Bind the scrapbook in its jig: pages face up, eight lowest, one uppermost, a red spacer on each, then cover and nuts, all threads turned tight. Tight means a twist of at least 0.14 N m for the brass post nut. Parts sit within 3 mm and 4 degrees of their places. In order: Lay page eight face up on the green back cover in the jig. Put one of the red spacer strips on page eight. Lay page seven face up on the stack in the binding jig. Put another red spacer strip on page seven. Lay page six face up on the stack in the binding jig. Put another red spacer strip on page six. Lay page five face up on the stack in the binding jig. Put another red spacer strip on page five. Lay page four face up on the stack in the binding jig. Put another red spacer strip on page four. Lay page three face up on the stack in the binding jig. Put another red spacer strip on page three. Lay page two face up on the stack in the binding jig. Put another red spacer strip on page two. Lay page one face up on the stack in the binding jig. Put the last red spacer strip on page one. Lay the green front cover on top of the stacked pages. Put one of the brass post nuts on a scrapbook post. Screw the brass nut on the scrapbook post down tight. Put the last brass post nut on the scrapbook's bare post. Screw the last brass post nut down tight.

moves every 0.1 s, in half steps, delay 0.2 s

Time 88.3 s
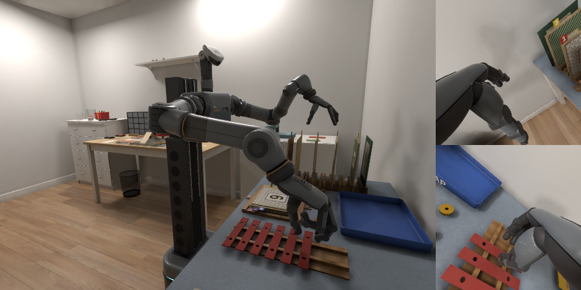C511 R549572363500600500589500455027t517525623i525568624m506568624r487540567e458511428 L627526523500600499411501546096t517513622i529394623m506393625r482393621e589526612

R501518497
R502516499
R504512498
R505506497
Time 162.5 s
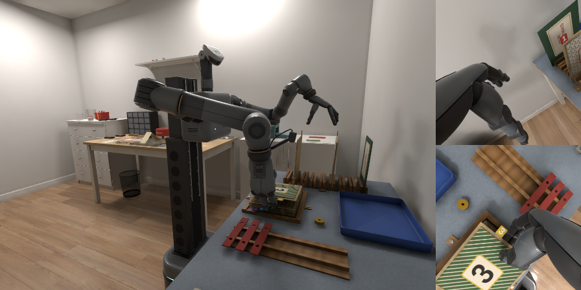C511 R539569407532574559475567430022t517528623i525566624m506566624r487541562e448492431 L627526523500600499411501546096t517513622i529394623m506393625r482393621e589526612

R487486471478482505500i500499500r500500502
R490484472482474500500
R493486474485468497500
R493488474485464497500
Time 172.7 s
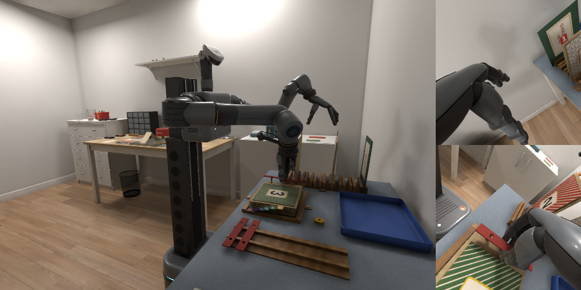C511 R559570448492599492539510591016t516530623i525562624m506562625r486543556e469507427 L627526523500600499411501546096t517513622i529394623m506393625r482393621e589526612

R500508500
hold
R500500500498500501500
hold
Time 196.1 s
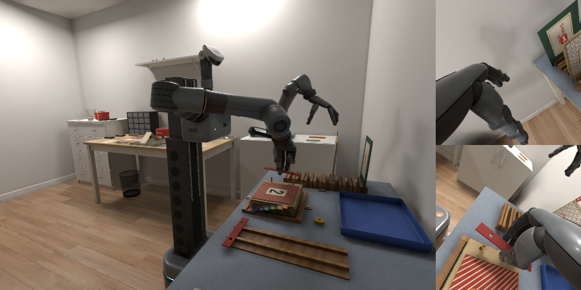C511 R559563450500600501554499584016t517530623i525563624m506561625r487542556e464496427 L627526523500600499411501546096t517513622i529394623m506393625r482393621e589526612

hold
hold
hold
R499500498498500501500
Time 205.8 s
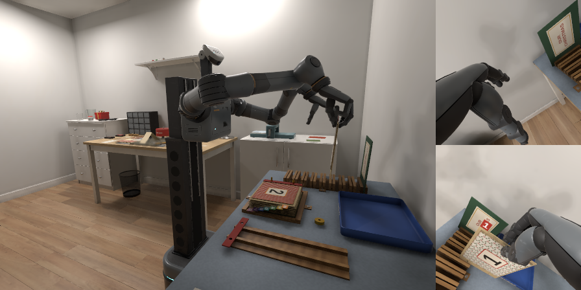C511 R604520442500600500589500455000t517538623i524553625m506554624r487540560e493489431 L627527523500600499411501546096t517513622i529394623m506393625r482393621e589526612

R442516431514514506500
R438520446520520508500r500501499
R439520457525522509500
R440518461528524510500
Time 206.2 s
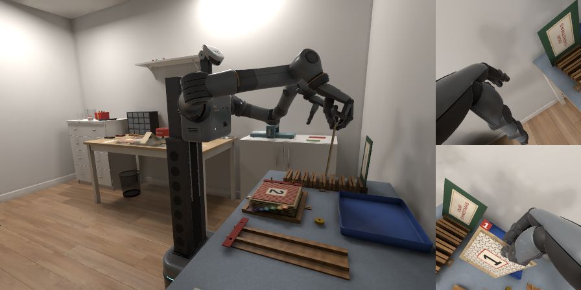C511 R592521426498600509585506448000t517538623i524553625m506554624r487541557e481489429 L627526523500600499411501546096t517513622i529394623m506393625r482393621e589526612

R440514461528524510500
R438512462528524510500
R441510465530526509500
R444512466530526509500
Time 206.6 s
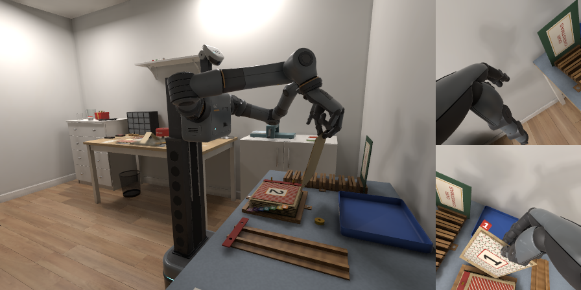C511 R579525419495595529575523438000t517538623i524553625m506554624r487542557e472488428 L627526523500600499411501546096t517513622i529394623m506393625r482393621e589526612

R446516465528524510500
R447520467528524510500
R448524469528524510500
R450526469528524510500
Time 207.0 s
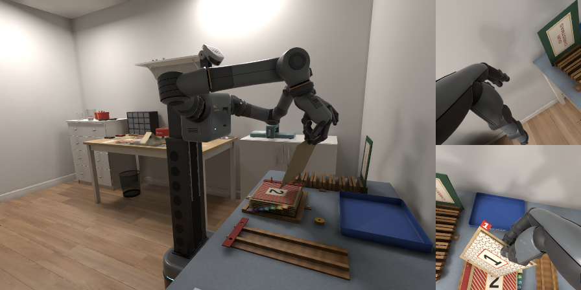C511 R567528412496586550560542432000t517538623i524553625m506554624r487542557e465488428 L627526523500600499411501546096t517513622i529394623m506393625r482393621e589526612

R450530469529524512500
R454532472528524510500
R455536474528524510500
R456536476528524510500
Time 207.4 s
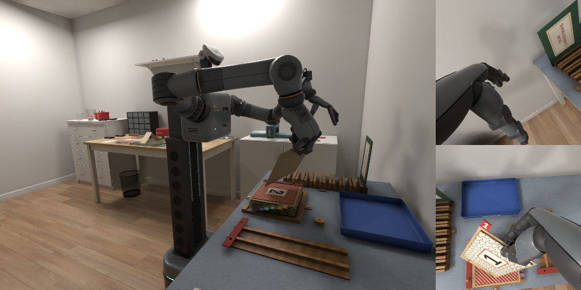C511 R556533406501574568544561434000t517538623i524553625m506553624r487542557e461489429 L627526523500600499411501546096t517513622i529394623m506393625r482393621e589526612

R459538476528524510500
R461540477528524510500
R465544480528524510500t504524490m500490495r500501500e502508499
R466544482528524510500
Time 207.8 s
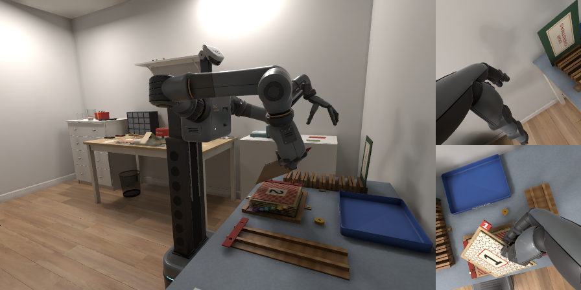C511 R547541402510558581527576442000t517538623i524553625m506553624r487542557e460491429 L627526523500600499411501546096t517513622i529394623m506393625r482393621e589526612

R467546483528526510500
R469546484528526510500
R473546487530524509500
R477544490530524509500
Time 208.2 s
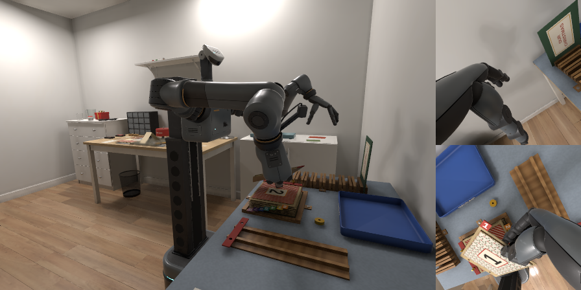C511 R540550398523541588512589456000t517538623i524553625m506554624r486543557e460494428 L627526523500600499411501546096t517513622i529394623m506393625r482393621e589526612

R482540491527524509500
R486534494524522508500
R489524497517516507500
R492516497512510505500
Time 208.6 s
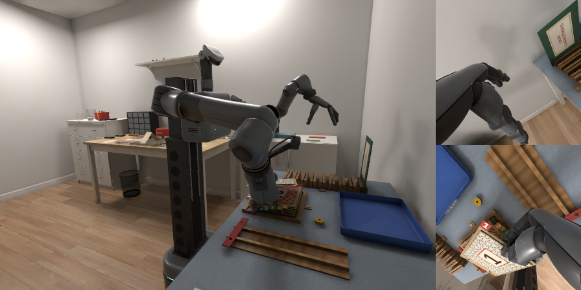C511 R536559396537524590500597474000t517538623i524553625m506554624r486543557e463499427 L627526523500600499411501546096t517513622i529394623m506393625r482393621e589526612

hold
R500502500
R501500502500500500500
hold
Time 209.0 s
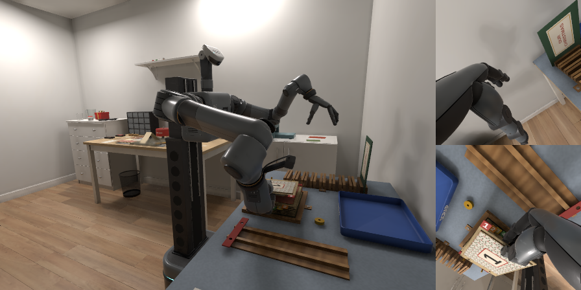C511 R535562395542518589495598482000t517538623i524553625m506554624r486543557e464501427 L627526523500600499411501546096t517513622i529394623m506393625r482393621e589526612

R501498502
R503494514501504502500
R508490529501508502500
R512488541501510502500
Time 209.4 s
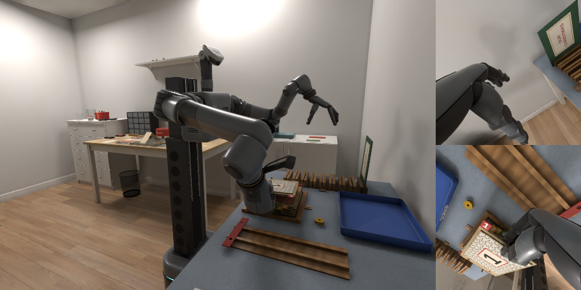C511 R535562396542518589495598482000t517538623i524553625m506554624r486543557e462500427 L627526523500600499411501546096t517513622i529394623m506393625r482393621e589526612

R515490546501508502500
R516498544499504503500
R513504534501502502500
R509506522
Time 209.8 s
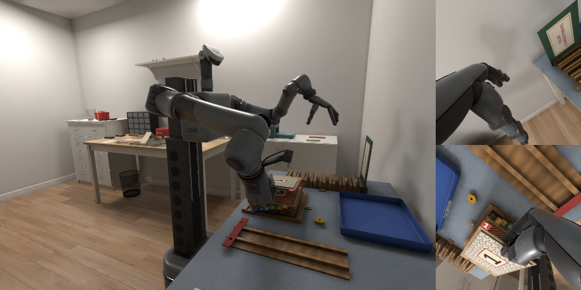C511 R538560403547519586493598483000t517538623i524553625m506554624r486543557e457496428 L627526523500600499411501546096t517513622i529394623m506393625r482393621e589526612

R506506511500500500500
R502502504
hold
hold
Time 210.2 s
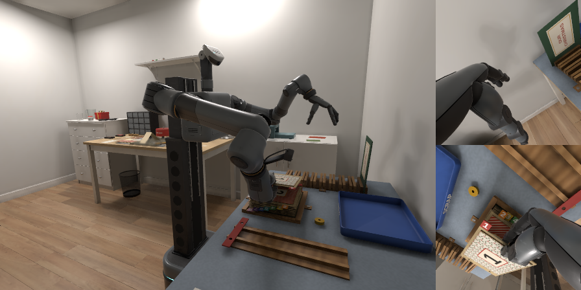C511 R540561408548519586492598483000t517538623i524553625m506554624r486543557e455495429 L627526523500600499411501546096t517513622i529394623m506393625r482393621e589526612

hold
R500504500
R498510501
R498514501
R498514501
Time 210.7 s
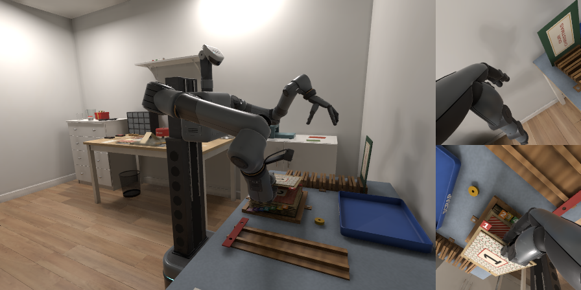C511 R540562408548519586492598483000t517538623i524553625m506554624r486543557e456495429 L627526523500600499411501546096t517513622i529394623m506393625r482393621e589526612

R500512500
R500510500498500501500
R501504502495500503500
R502498504493500504500
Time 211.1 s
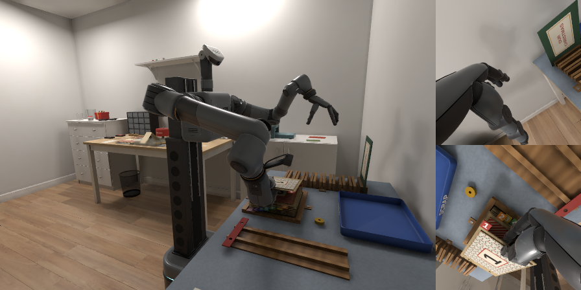C511 R540564408548519586492598483000t517538623i524553625m506554624r486543557e456496428 L627526523500600499411501546096t517513622i529394623m506393625r482393621e589526612

R502494504493500504500
R499494503
hold
R500498500498502501500
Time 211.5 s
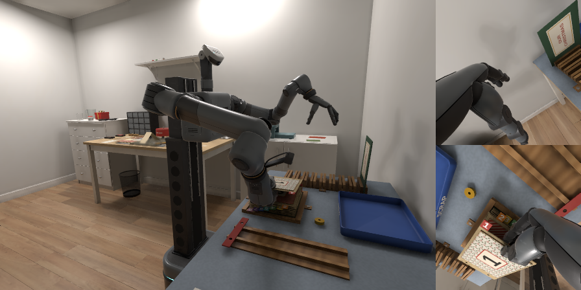C511 R540564409547524585489597478000t517538623i524553625m506554624r486543557e455495429 L627526523500600499411501546096t517513622i529394623m506393625r482393621e589526612

Rt505524490i499485493
R500500500500500500500
hold
hold
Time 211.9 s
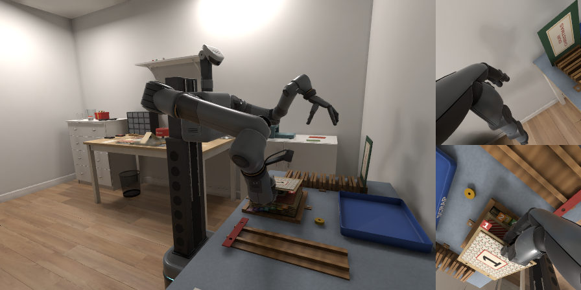C511 R540564409548525584489597477000t517538623i524553625m506554624r486543557e455494429 L627526523500600499411501546096t517513622i529394623m506393625r482393621e589526612

R499494498502500499500
R499486498504500498500
R499482498505500497500
R499482498507500496500
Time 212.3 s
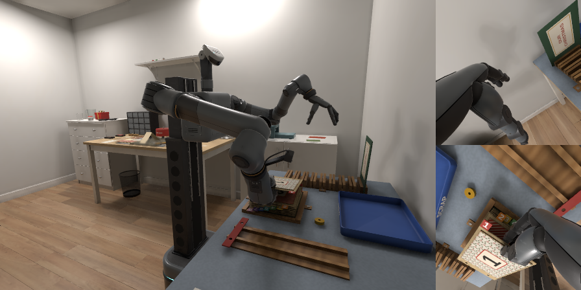C511 R540564409547524585489597478000t517538623i524553625m506554624r486543557e455495429 L627526523500600499411501546096t517513622i529394623m506393625r482393621e589526612

R500486500
R500490500504500498500
hold
hold
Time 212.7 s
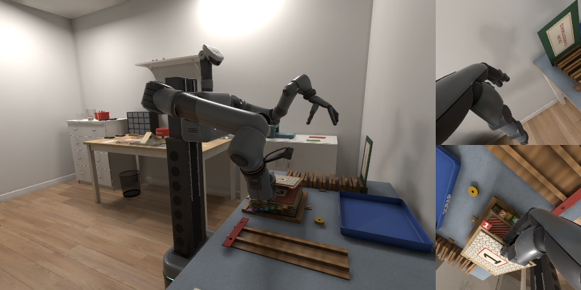C511 R540560408548520585491598482000t517538623i524553625m506553624r486543557e455494429 L627526523500600499411501546096t517513622i529394623m506393625r482393621e589526612

hold
R500504500502498499500
R500508500501498497500
R500510500
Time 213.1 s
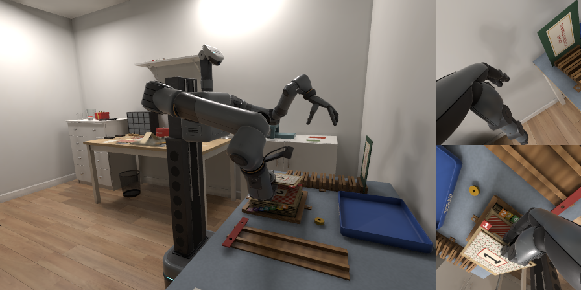C511 R540560408547519586492598483000t517538623i524553625m506553624r486543557e455495429 L627526523500600499411501546096t517513622i529394623m506393625r482393621e589526612

R498510501500498500500
R498508501502498499500
R500506500
R500506500
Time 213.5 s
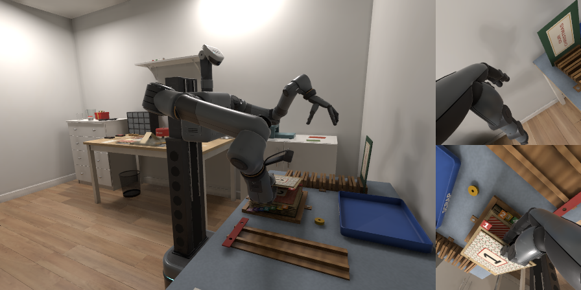C511 R540562408547518587493598483000t517538623i524553625m506553624r486543557e456496429 L627526523500600499411501546096t517513622i529394623m506393625r482393621e589526612

R500508500
R500510500e508498498
R500510500
R501506502498500501500
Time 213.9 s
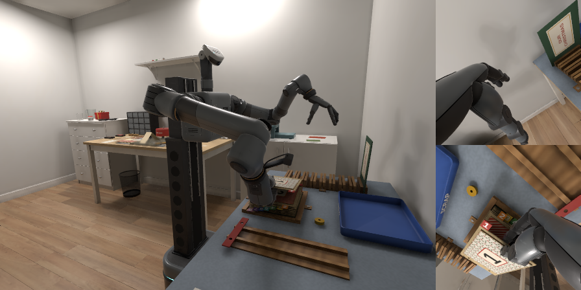C511 R540564408547518587493598483000t517538623i524553625m506553624r486543557e457496428 L627526523500600499411501546096t517513622i529394623m506393625r482393621e589526612

R499504503495500503500
R501498502492500502500
R501496502492500502500
R501494502
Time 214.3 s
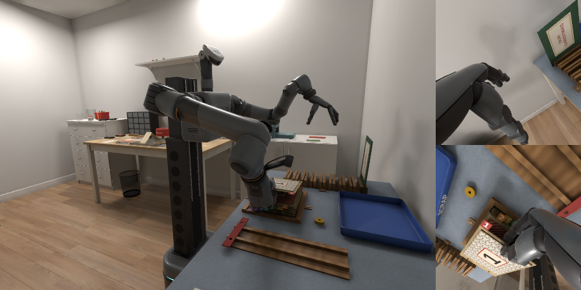C511 R540565408546521586492598480000t517538623i524553625m506553624r486543557e456495428 L627526523500600499411501546096t517513622i529394623m506393625r482393621e589526612

R500496500496500502500
R500498500
hold
hold
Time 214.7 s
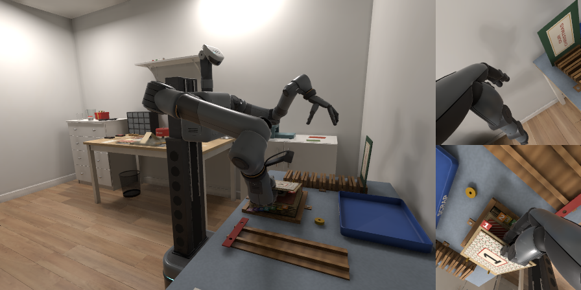C511 R540564409546524585491597477000t517538623i524553625m506553624r486543557e456494429 L627526523500600499411501546096t517513622i529394623m506393625r482393621e589526612

R501498502493500504500t502513496i499492497m500495498
R500496504484500508500t500501500i500499500m500499500
R501496506475500513500t500499500i500501500m500501500
R502498508469500514500t500501500m500500499
R503500510467500515500t500500499m500500499
